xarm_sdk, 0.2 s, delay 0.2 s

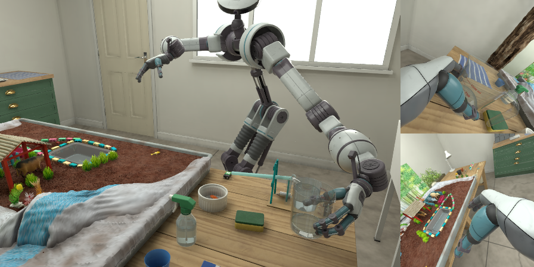R 627 -64 1108, 40 65 -64, 77 -62 -16, 119, tips 21 -14 152, 30 130 154, 6 130 155. L 352 1013 846, 81 -37 -45, -41 -91 0, 102, tips 21 7 153, 29 -116 155, 5 -114 155. Camera 937 1583 1381, -33 -88 -35, -94 35 0
right.set_servo_cartesian([627.0, -63.6, 1107.7, -166.1, -48.4, 40.5])
right.set_gripper_position(850)
right.move_thumb(21.3, -13.6, 151.9)
right.move_index(29.9, 129.6, 153.6)
right.move_middle(5.7, 130.2, 154.5)
left.set_servo_cartesian([352.0, 1013.3, 846.0, 179.5, -63.4, -24.0])
left.set_gripper_position(726)
left.move_thumb(21.0, 7.5, 152.9)
left.move_index(29.3, -115.5, 155.3)
left.move_middle(5.2, -113.6, 154.5)

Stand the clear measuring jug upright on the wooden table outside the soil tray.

right.set_servo_cartesian([626.8, -64.4, 1107.8, -166.1, -48.5, 40.5])
right.move_thumb(21.2, -13.5, 151.9)
left.set_servo_cartesian([351.4, 1012.9, 802.1, 179.3, -63.0, -23.6])
left.set_gripper_position(616)
left.move_thumb(22.6, -19.9, 155.8)
left.move_index(28.6, -100.5, 156.6)
left.move_middle(5.6, -104.2, 154.3)
